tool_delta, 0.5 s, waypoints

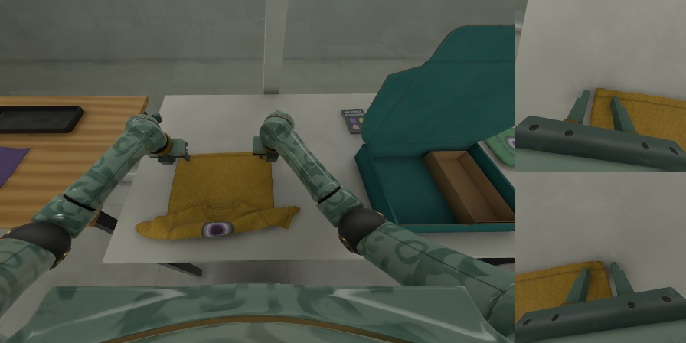R 38 550 420, -5 94 34, 100 5 3, 38. L -268 549 410, 4 94 35, 100 -4 0, 39. Base. Head 0 57. Camera 566, 0 84 54, 100 0 0

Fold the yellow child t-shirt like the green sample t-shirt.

R500500503500500500500 L500500503 B500500500 E500499
